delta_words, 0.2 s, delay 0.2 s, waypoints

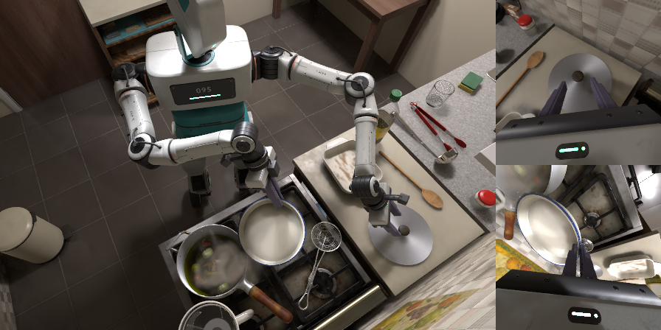R 82 857 348, 37 88 -29, 28 19 94, 8. L 479 985 319, 62 77 -16, -25 1 -97, 60. Base. Camera 1978, -1 88 48, 100 1 0

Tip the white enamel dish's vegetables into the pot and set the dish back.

R right 5 down 43 away 23 tipnear 5 ccw 16 tipleft 2 close 8 L away 1 tipaway 0 B500500500
